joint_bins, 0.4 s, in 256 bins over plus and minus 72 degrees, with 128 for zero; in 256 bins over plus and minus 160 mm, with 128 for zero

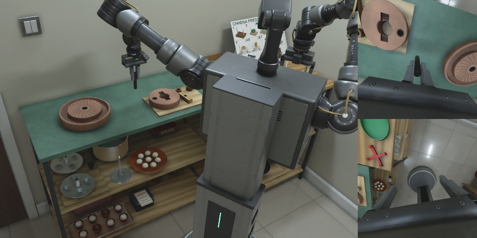R joints 144 -5 -133 105 -31 42 -159, 457 -17 275, 0 0 -100, 0 -100 0, 110. L joints 23 122 -51 110 -56 20 -21, 222 673 161, 1 0 -100, -90 45 0, 15. Torso joints 691. Camera -939 -255 961, 71 41 -58, 52 -85 3

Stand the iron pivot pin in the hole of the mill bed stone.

128 128 128 128 128 128 128 255 134 136 97 117 146 135 64 1 128
